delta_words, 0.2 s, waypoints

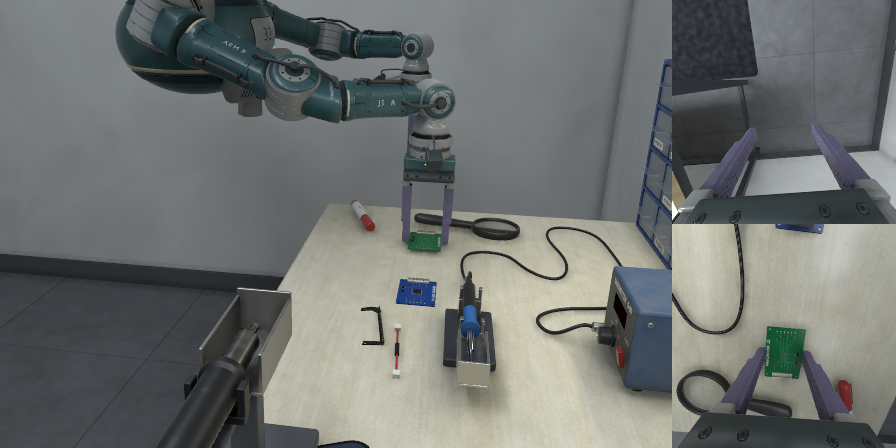R 155 404 1059, 0 100 0, -99 0 16, 53. L 181 366 1527, 0 100 0, 17 0 99, 80. Camera 421, 0 34 94, 100 -1 0

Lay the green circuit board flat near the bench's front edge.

R left 7 up 17 near 3 tipaway 0 close 3 L right 0
